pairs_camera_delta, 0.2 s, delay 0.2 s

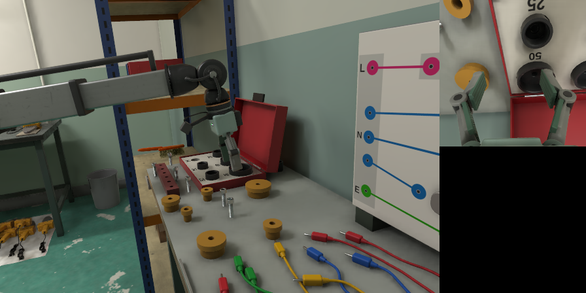R 31 41 777, 23 94 27, -24 -21 95, 75. Camera 310, -8 -96 -26

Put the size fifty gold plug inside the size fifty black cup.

position x=+56 y=+23 z=-58 rotation rx=-1.5 ry=-6.3 rz=+6.9
